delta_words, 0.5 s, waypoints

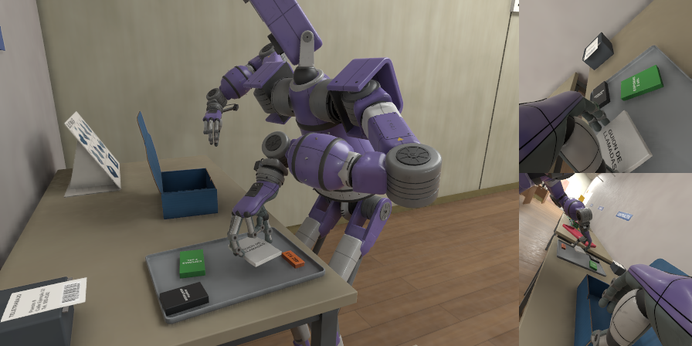R -173 258 1290, -2 94 -34, -5 -35 -94, 34, tips 15 22 124, 23 71 125, 6 71 125, -10 40 66. L -18 369 688, 12 98 -17, 75 2 67, 71, tips 15 -2 125, 24 -88 126, 6 -88 125, -10 -41 62. Base. Camera 1230, 0 29 96, 100 1 0

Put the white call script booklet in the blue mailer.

R right 0 tipaway 0 open 1t500500500i500500500m500499500r500500500 L left 30 up 39 away 20 cw 15 close 14t500495500i500503500m500501500r500500500 B500500500
